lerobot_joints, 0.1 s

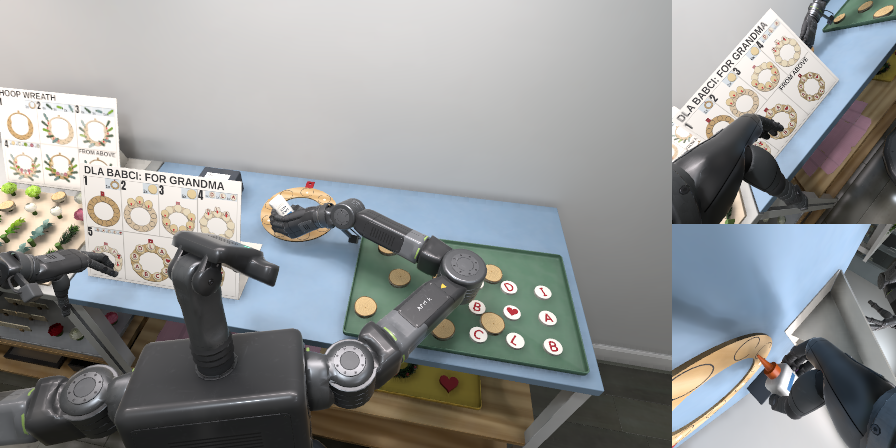R joints 108 58 -88 108 117 -30 -126, 610 -114 67, 87 42 -25, -49 80 -35, 38, tips 15 19 124, 20 72 125, 4 72 126, -12 71 121, -28 68 109. L joints 105 96 -42 130 120 -84 6, 340 309 147, 3 -3 -100, -79 61 -4, 96, tips 15 12 123, 21 -106 124, 4 -106 125, -13 -107 122, -28 -104 102. Torso joints 108. Base. Camera -246 -168 880, 70 -7 -71, -11 -99 -1
{"right_j1.pos": 108.1, "right_j2.pos": 58.4, "right_j3.pos": -87.6, "right_j4.pos": 108.4, "right_j5.pos": 116.8, "right_j6.pos": -30.3, "right_j7.pos": -126.0, "right_grip.pos": 39, "right_thumb_x.pos": 15.1, "right_thumb_y.pos": 19.2, "right_thumb_z.pos": 124.5, "right_index_x.pos": 20.4, "right_index_y.pos": 71.7, "right_index_z.pos": 125.3, "right_middle_x.pos": 3.9, "right_middle_y.pos": 71.8, "right_middle_z.pos": 125.5, "right_ring_x.pos": -12.5, "right_ring_y.pos": 71.3, "right_ring_z.pos": 121.5, "right_little_x.pos": -27.7, "right_little_y.pos": 68.0, "right_little_z.pos": 109.2, "left_j1.pos": 105.1, "left_j2.pos": 96.1, "left_j3.pos": -41.8, "left_j4.pos": 130.0, "left_j5.pos": 119.8, "left_j6.pos": -84.2, "left_j7.pos": 6.2, "left_grip.pos": 100, "left_thumb_x.pos": 15.1, "left_thumb_y.pos": 12.0, "left_thumb_z.pos": 123.1, "left_index_x.pos": 21.1, "left_index_y.pos": -105.7, "left_index_z.pos": 124.2, "left_middle_x.pos": 4.0, "left_middle_y.pos": -106.2, "left_middle_z.pos": 125.3, "left_ring_x.pos": -12.5, "left_ring_y.pos": -106.9, "left_ring_z.pos": 121.5, "left_little_x.pos": -28.1, "left_little_y.pos": -104.4, "left_little_z.pos": 102.2, "t1.pos": 108.1, "forward.pos": 0.0, "left.pos": 0.0, "turn_left.pos": 0.0}

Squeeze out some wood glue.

{"right_j1.pos": 106.4, "right_j2.pos": 58.9, "right_j3.pos": -87.3, "right_j4.pos": 108.5, "right_j5.pos": 117.2, "right_j6.pos": -29.9, "right_j7.pos": -127.6, "right_grip.pos": 24, "right_thumb_x.pos": 13.8, "right_thumb_y.pos": 31.1, "right_thumb_z.pos": 122.5, "right_index_x.pos": 20.8, "right_index_y.pos": 65.1, "right_index_z.pos": 124.3, "right_middle_x.pos": 4.1, "right_middle_y.pos": 69.0, "right_middle_z.pos": 124.6, "right_ring_x.pos": -12.2, "right_ring_y.pos": 69.8, "right_ring_z.pos": 121.6, "right_little_x.pos": -27.6, "right_little_y.pos": 67.9, "right_little_z.pos": 109.2, "left_j1.pos": 105.0, "left_j2.pos": 96.1, "left_j3.pos": -41.9, "left_j4.pos": 130.0, "left_j5.pos": 119.7, "left_j6.pos": -84.2, "left_j7.pos": 6.1, "left_grip.pos": 100, "left_thumb_x.pos": 15.1, "left_thumb_y.pos": 12.0, "left_thumb_z.pos": 123.1, "left_index_x.pos": 21.1, "left_index_y.pos": -105.7, "left_index_z.pos": 124.2, "left_middle_x.pos": 4.0, "left_middle_y.pos": -106.2, "left_middle_z.pos": 125.3, "left_ring_x.pos": -12.5, "left_ring_y.pos": -106.9, "left_ring_z.pos": 121.5, "left_little_x.pos": -28.1, "left_little_y.pos": -104.4, "left_little_z.pos": 102.2, "t1.pos": 108.0, "forward.pos": 0.0, "left.pos": 0.0, "turn_left.pos": 0.0}
